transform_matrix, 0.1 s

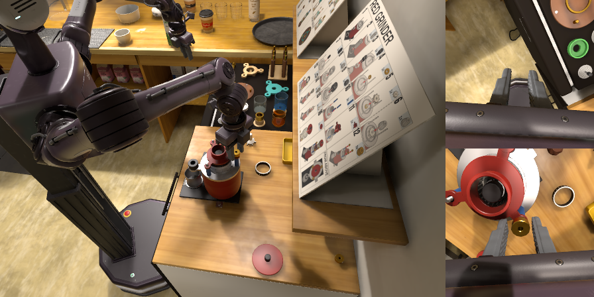R 508 -246 201, 0 0 -100, 87 50 0, 32. L 489 370 196, 15 8 -99, 50 -87 1, 23. Base. Camera 356 -767 856, 14 64 -76, 95 -29 -7
right matrix: -0.497 0.868 0.003 0.508 0.868 0.497 -0.003 -0.246 -0.004 0.001 -1.000 0.201; gripper: 0.032
left matrix: 0.855 0.496 0.151 0.489 0.489 -0.869 0.079 0.370 0.171 0.007 -0.985 0.196; gripper: 0.023
base: 0.000 0.000 0.000

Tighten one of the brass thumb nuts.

right matrix: -0.401 0.916 0.002 0.508 0.916 0.401 -0.004 -0.245 -0.004 0.000 -1.000 0.201; gripper: 0.000
left matrix: 0.855 0.496 0.151 0.488 0.490 -0.868 0.078 0.371 0.170 0.007 -0.985 0.196
